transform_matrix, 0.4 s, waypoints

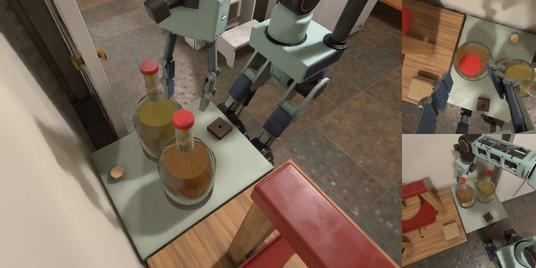R 570 192 434, 22 13 -97, 52 -85 0, 65. Base. Camera 744 484 790, -33 -46 -83, -82 57 1
matrix: 0.822 0.523 0.224 0.570 0.506 -0.852 0.134 0.192 0.261 0.003 -0.965 0.434; gripper: 0.065
base: 0.000 0.000 0.000

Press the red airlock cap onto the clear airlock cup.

matrix: 0.823 0.523 0.223 0.526 0.506 -0.852 0.132 0.179 0.259 0.005 -0.966 0.464
